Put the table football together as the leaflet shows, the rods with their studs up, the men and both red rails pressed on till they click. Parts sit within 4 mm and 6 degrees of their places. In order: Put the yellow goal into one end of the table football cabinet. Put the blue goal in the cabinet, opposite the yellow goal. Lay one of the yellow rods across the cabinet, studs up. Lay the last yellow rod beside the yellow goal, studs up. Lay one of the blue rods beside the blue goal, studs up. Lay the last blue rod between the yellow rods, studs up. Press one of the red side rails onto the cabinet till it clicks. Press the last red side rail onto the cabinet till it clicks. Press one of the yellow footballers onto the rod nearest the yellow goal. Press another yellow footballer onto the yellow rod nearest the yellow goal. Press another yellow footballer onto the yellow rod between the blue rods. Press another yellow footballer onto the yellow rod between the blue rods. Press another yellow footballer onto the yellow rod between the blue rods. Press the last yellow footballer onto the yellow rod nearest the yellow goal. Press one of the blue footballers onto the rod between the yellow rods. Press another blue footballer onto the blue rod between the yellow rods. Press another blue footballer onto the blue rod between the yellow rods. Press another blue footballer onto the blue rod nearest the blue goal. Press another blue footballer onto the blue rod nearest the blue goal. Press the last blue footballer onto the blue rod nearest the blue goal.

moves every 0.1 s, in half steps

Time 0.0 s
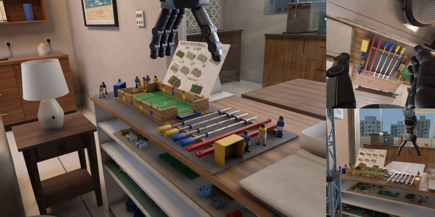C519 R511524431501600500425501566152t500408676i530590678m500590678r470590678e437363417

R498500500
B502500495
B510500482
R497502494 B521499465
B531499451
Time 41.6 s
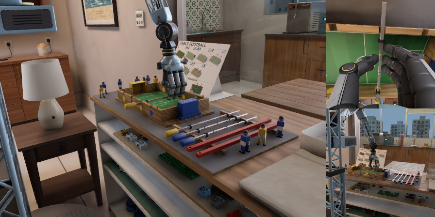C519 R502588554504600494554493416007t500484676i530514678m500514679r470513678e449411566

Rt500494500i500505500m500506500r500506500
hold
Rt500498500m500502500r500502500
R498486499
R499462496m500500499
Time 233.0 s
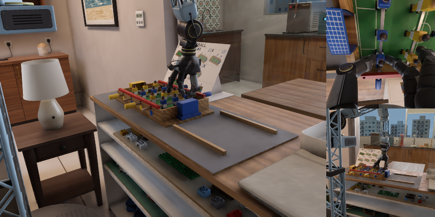C519 R518584536494599510447489584017t500479675i530595676m500519677r470596676e478409500

R498502499t500499500
Rt500499500
R498496499t500499500m500500499
R498476499t500495500i500502499m500505500r500502499
R498450499500500498500t500491500i500515492m500509500r500515492
R494416500498500499500i500517491r500520489e472454520
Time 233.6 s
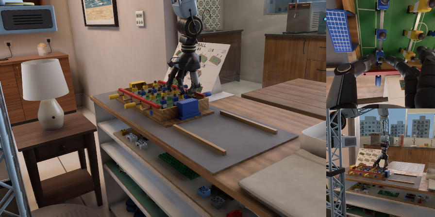C519 R517579536495599510447489584027t500474675i530598674m500524677r470599674e475404500

R486392503495500497500t500495501i500516490r500519488
R470384510495500497500t500499501i500515489r500514489
R450388513495500497500i500513490m500500501r500510492
R428406516495500497500r500507494
R409424523493502498500i500505496
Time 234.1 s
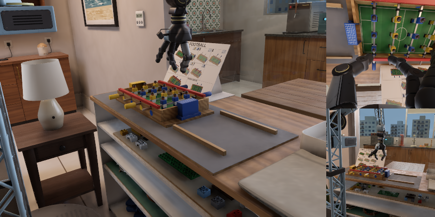C519 R508551539498600506447494585036t500469676i530622659m500529678r470624658e456379504

R392446530494500500500
R384464532494500500500i500502499r500504496
R383484528496500499500r500505496
R388494529496500499500
R411500523496500499500
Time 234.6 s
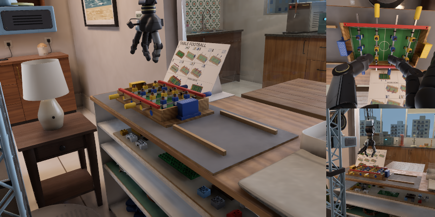C519 R479542547500600502447499585036t500470676i530625657m500528678r470624658e438365517

R440500515r500501499
R470502506
R491502498
hold
R498502499
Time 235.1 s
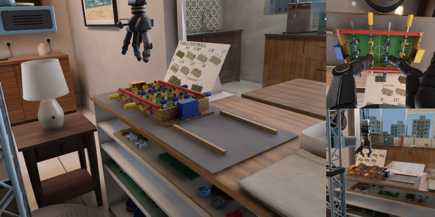C519 R471542549501600500447500585036t500470676i530625657m500528678r470625657e433363522

hold
hold
hold
hold
hold
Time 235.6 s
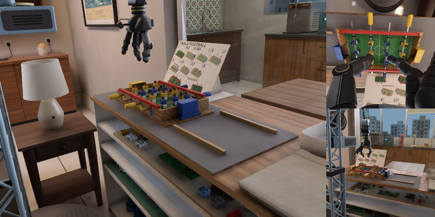C519 R471542549500600500447500585036t500470676i530625657m500528678r470625657e434363522

hold
hold
hold
hold
hold
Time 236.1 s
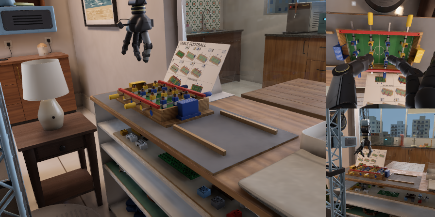C519 R471542549500600500447500585036t500470676i530625657m500528678r470625657e434363522

done
